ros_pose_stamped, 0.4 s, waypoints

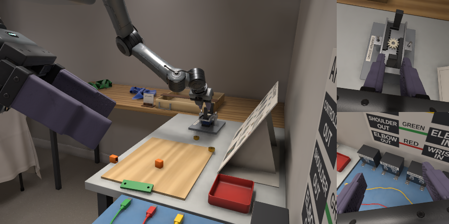R 374 -435 1178, 79 27 -55, 38 -92 9, 94. L 403 526 946, 14 69 -71, 98 -20 -1, 28. Base. Camera 506 -677 1263, -22 94 -28, 97 23 3
right_pose: {position: {x: 0.3741, y: -0.4353, z: 1.1780}, orientation: {x: -0.860, y: -0.189, z: -0.472, w: 0.053}}
right_gripper: {position: 0.0940}
left_pose: {position: {x: 0.4025, y: 0.5262, z: 0.9464}, orientation: {x: -0.718, y: -0.581, z: -0.296, w: 0.244}}
left_gripper: {position: 0.0278}
base: {forward: 0.0000, left: 0.0000, turn_left: 0.000}

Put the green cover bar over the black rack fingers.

right_pose: {position: {x: 0.3738, y: -0.4348, z: 1.1776}, orientation: {x: -0.860, y: -0.189, z: -0.472, w: 0.053}}
left_pose: {position: {x: 0.3848, y: 0.4478, z: 0.9710}, orientation: {x: -0.770, y: -0.535, z: -0.270, w: 0.216}}
left_gripper: {position: 0.0348}
base: {forward: 0.0000, left: 0.0001, turn_left: 0.000}
